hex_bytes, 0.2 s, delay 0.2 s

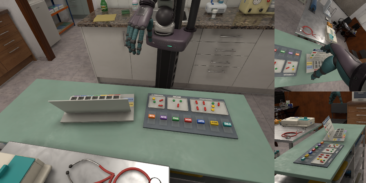R 16 263 544, 0 100 0, -50 0 -87, 96, tips 15 -12 123, 21 106 124, 4 106 125, -13 107 122, -28 104 102. Base. Camera 1414, -3 69 72, 100 4 0

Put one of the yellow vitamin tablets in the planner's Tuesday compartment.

7F87FF7FE800800800000800800800800800800800800800800800800800800800867784800
